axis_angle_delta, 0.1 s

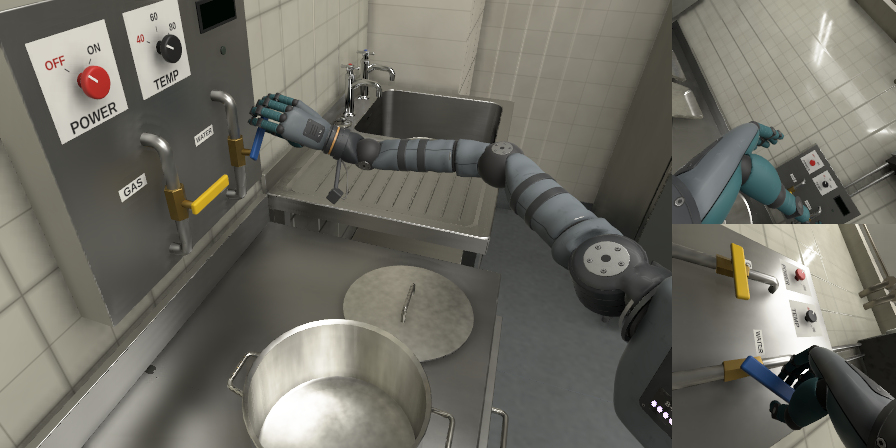R 367 -776 395, 50 -86 -8, 65 32 69, 30, tips 15 23 124, 21 68 125, 4 69 125, -12 67 122, -27 71 109. L 304 55 586, 13 -98 17, -99 -14 -3, 96, tips 15 12 123, 21 -106 124, 4 -106 125, -13 -107 122, -28 -104 102. Camera 603 98 794, -34 -74 -59, -91 42 0

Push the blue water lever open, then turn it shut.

right position: 0.0 0.0 0.0; rotation: -0.81 -0.18 -0.56 0.1; gripper: 2.3; thumb: 0.0 0.4 0.0; index: 0.0 -0.4 0.0; middle: 0.0 -0.4 0.0; ring: 0.0 -0.5 0.0; little: 0.0 -0.5 0.0
left position: 0.0 0.0 0.0; rotation: -0.54 -0.84 -0.09 0.1
